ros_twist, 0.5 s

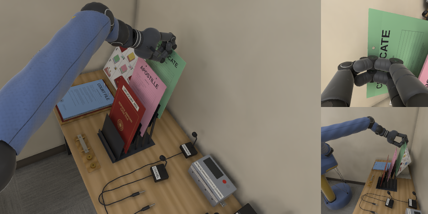R 508 -1083 513, 47 -76 -45, -24 38 -89, 0, tips 0 0 163, 15 -26 120, -15 -26 119. Base. Camera -248 -946 1014, 67 -13 -73, -1 -98 18

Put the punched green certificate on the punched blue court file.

twist: {linear: {x: 0.027, y: 0.009, z: 0.024}, angular: {x: -0.01, y: -0.01, z: 0.00}}
gripper: {position: 0.000}
thumb: {thumb_x: 0.000, thumb_y: 0.000, thumb_z: 0.000}
index: {index_x: 0.000, index_y: -0.003, index_z: 0.000}
middle: {middle_x: 0.000, middle_y: 0.000, middle_z: 0.000}
cmd_vel: {linear: {x: 0.000, y: 0.000}, angular: {z: 0.000}}
